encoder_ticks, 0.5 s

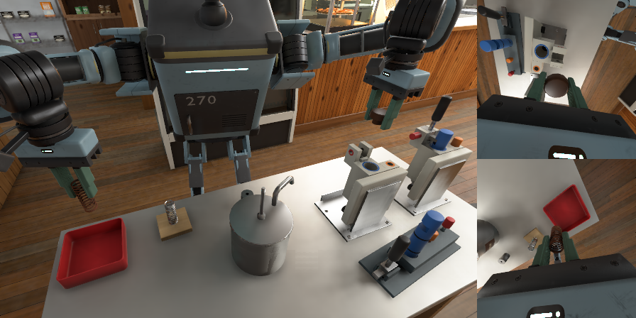R joints 124 57 -84 108 -82 100 -119, 479 -290 211, 0 1 -100, -16 -99 -1, 24. L joints 155 70 -106 118 -70 101 149, 403 350 269, 0 0 -100, -98 -18 0, 40. Torso joints 400. Base. Camera 861 -51 538, -79 13 -60, 16 99 0
3460,2692,1098,3278,1113,3183,699,24,3807,2847,838,3395,1250,3192,3740,40,400,0,0,2048

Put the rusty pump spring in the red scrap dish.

3360,2768,1035,3303,1010,3062,637,15,3805,2847,836,3395,1248,3191,3740,30,401,0,0,2048
